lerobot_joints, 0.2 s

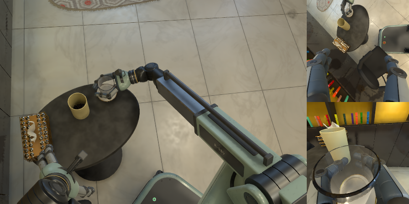R joints 24 58 235 86 -69 -29, 709 -213 787, 62 74 -25, 76 -65 -1, 14, tips 0 -32 144, 12 -2 144, -12 0 146. L joints 1 115 11 15 -103 0, 490 114 1152, 21 -25 -94, -97 5 -23, 126, tips 0 75 145, 12 -74 147, -12 -74 147. Torso joints 688. Camera 337 112 1880, 12 -36 -93, -80 -58 12
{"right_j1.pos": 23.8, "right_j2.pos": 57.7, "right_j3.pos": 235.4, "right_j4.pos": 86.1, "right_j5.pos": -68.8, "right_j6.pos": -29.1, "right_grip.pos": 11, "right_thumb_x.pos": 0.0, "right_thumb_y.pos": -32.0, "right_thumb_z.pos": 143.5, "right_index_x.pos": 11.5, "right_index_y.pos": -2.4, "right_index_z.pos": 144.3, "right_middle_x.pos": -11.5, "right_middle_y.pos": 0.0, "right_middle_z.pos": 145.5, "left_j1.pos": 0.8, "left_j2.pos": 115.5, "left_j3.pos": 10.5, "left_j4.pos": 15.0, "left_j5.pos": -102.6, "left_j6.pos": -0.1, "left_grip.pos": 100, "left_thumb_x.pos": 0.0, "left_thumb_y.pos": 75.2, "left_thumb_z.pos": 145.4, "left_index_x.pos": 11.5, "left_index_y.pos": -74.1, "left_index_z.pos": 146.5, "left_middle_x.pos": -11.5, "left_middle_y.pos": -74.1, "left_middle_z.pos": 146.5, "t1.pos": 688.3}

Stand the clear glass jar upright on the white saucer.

{"right_j1.pos": 23.8, "right_j2.pos": 57.5, "right_j3.pos": 236.0, "right_j4.pos": 86.3, "right_j5.pos": -68.8, "right_j6.pos": -29.3, "right_grip.pos": 10, "right_thumb_x.pos": 0.0, "right_thumb_y.pos": -33.6, "right_thumb_z.pos": 143.5, "right_index_x.pos": 11.5, "right_index_y.pos": -1.8, "right_index_z.pos": 144.3, "right_middle_x.pos": -11.5, "right_middle_y.pos": 0.5, "right_middle_z.pos": 145.5, "left_j1.pos": 0.8, "left_j2.pos": 115.5, "left_j3.pos": 10.7, "left_j4.pos": 15.0, "left_j5.pos": -102.6, "left_j6.pos": -0.1, "left_grip.pos": 100, "left_thumb_x.pos": 0.0, "left_thumb_y.pos": 75.2, "left_thumb_z.pos": 145.4, "left_index_x.pos": 11.5, "left_index_y.pos": -74.1, "left_index_z.pos": 146.5, "left_middle_x.pos": -11.5, "left_middle_y.pos": -74.1, "left_middle_z.pos": 146.5, "t1.pos": 688.2}
